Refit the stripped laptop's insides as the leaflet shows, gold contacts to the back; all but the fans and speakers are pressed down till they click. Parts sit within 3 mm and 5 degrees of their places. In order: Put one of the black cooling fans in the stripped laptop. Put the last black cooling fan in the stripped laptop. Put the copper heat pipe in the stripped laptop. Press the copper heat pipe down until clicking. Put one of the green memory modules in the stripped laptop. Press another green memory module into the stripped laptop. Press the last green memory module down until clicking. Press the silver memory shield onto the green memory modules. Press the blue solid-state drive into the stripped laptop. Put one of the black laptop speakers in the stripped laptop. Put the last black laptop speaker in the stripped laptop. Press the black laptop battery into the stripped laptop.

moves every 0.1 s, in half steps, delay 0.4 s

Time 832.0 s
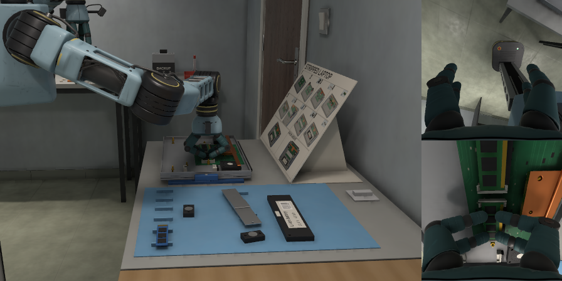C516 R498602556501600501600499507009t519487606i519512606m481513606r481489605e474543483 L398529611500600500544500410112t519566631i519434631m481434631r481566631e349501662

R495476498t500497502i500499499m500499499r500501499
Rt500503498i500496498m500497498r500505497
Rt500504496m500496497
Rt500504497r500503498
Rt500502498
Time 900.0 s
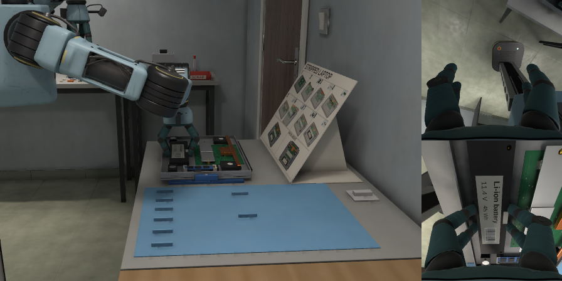C516 R478597564501600501600499507046t519469630i519532631m481532631r481469631e475541488 L398529611500600500544500410112t519566631i519434631m481434631r481566631e349501662

hold
hold
hold
hold
Rt500532487i500453476m500453476r500546476
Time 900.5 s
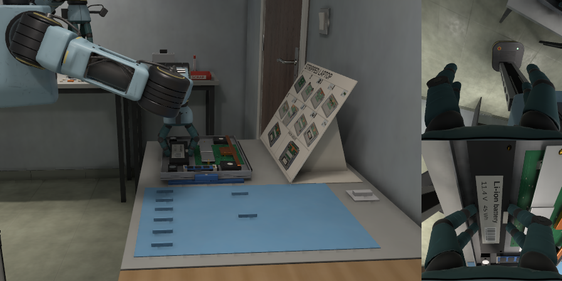C516 R478597564500600500600500507046t519469630i519532631m481532631r481469631e475541488 L399529612500600500544500410112t519566631i519434631m481434631r481566631e349501662

Rt500511498i500482496m500482496r500518496
Rt500499500i500501500m500501500r500499500
Rt500497500i500503500m500503500r500497500
Rt500495500i500504500m500504500r500495500
R500498500t500494500i500505500m500505500r500493500
Rt500495501
Ri500502500m500502500r500497500
hold
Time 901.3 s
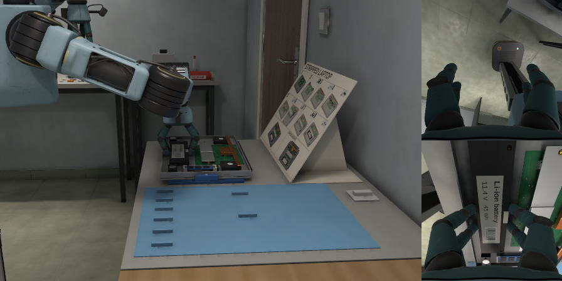C516 R478597564500600500600500507052t519467630i519535631m481535631r481467631e475540488 L399529611500600500544500410112t519566631i519434631m481434631r481566631e349501662

hold
R497494497
R497472497
R496444501
R494410522
